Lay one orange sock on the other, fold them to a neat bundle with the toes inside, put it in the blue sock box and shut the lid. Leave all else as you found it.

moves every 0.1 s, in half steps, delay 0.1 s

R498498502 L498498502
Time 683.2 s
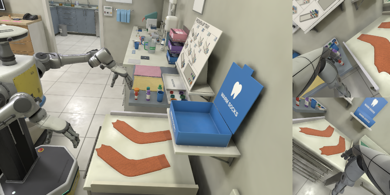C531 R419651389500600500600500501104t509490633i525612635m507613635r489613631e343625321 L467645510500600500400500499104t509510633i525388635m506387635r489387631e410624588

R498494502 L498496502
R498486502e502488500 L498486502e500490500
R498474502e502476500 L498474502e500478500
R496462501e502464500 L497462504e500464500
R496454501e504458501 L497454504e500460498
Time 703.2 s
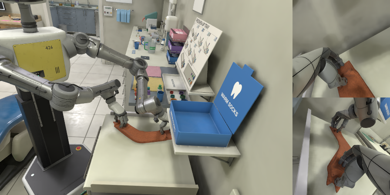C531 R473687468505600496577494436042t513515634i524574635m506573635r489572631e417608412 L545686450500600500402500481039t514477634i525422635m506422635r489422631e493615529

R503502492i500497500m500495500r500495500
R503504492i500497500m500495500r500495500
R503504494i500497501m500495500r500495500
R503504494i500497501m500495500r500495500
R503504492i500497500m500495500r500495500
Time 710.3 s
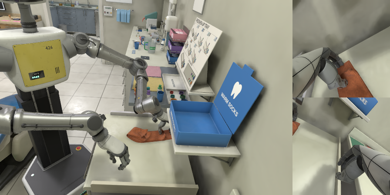C531 R479664371502600499595497468022t515532634i525570636m507570635r489570631e377583345 L543686450500600500402500481047t513481634i524418635m506417635r489417631e493615530

R479494470
L498498500
hold
hold
hold
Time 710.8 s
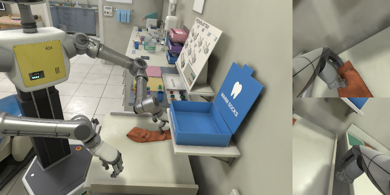C531 R475663366501600500595499468022t515532634i525570636m507570635r489570631e374582343 L544686450500600500402500481047t513481634i524418635m506417635r489417631e493616530

hold
R494498499
hold
hold
R496498501
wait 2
L496498501500502502500
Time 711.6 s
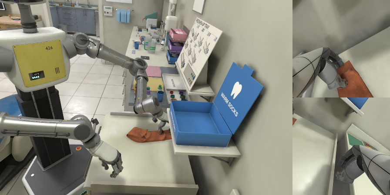C531 R475663366501600500595499468022t515532634i525570636m507570635r489570631e374582343 L543686450500600500402500481047t513481634i524418635m506417635r489417631e493616530

L490502498499508508500
L488504498498510510500
L492504499499506506500
L494506499
L496506499
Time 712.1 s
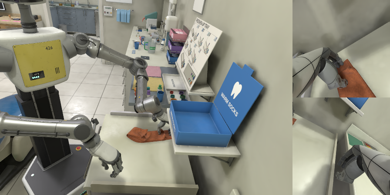C531 R475663366501600500595499468022t515532634i525570636m507570635r489570631e374582343 L542687450495600499401495486047t513481634i524418635m506418635r489417631e493615531

L496506499i501500501
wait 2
L496508499i501499501m501499501
Lt500497500i500502500m500502501r500503500
L492506501t501495500i500505500m500504500r500505500
L490506500i500506500m500505500
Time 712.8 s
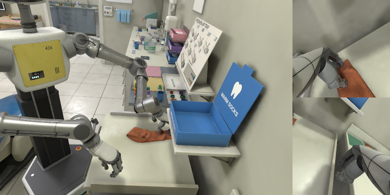C531 R475663366501600500595499468022t515532634i525570636m507570635r489570631e374582343 L542687450496600499401496486044t514479634i525419636m506419635r489419631e492615531

L488506500t501496500m500505500r500505500
L488506500t501496500i500505500m500504500r500505500
L488506500i500506500m500505500r500505500
L488506500t501496500i500506500m500505500r500505500
L488506500t501496500i500506500m500504500r500505500
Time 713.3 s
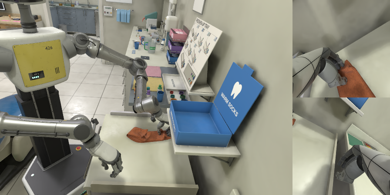C531 R475663366501600500595499468022t515532634i525570636m507570635r489570631e374582343 L540687449496600499401496486031t515474634i525427636m506427635r489427631e492616531

L488506500t501496500i500506500m500504500r500505500
L488506500t501496500i500506500m500504500r500505500
L488506500t501496500i500506500m500504500r500505500
L490506500t501496500i500506500m500504500r500505500
L490504500t501497500i500506500m500504500r500505500
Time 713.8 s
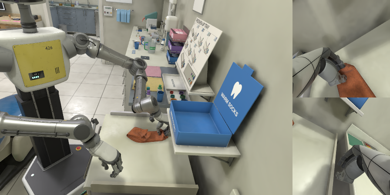C531 R475663366501600500595499468022t515532634i525570636m507570635r489570631e374582343 L539687449496600499401496486018t516468634i525435636m506433635r489434631e492616531

L488506500t501496500i500506500m500504500r500505500
L488506500i500506499m500504500r500505500
L488504500t501496500i500506499m500504500r500505500
L488506500t501496500i500506500m500504500r500505500
L488506500m500504500r500505500
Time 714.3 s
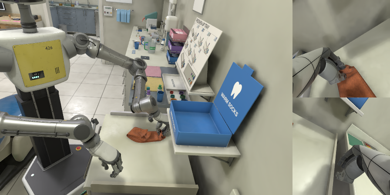C531 R475663366501600500595499468022t515532634i525570636m507570635r489570631e374582343 L537688449496600499401496486007t516463634i525442636m506438635r489442631e492616531

Lt501496500i500502499m500505500r500505500
L492506501t501495500i499500499m500505500r500505500
Lt501494500i499499499m500505500
Lt500498499i500499499m500506499
L496506501i500499499m500506499
